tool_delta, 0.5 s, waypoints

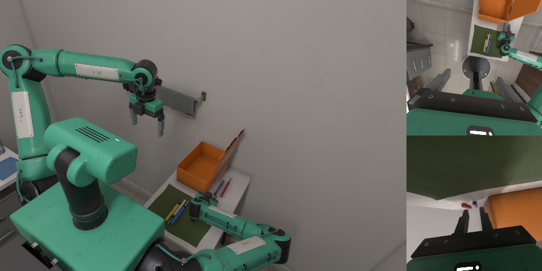R 153 1023 804, 42 51 76, -88 0 48, 26. L -152 532 712, 0 100 0, 87 0 -49, 110. Base. Camera 1063, 6 61 79, 99 -10 0

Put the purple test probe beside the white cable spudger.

R495502549500501499500 L500500500 B500500500
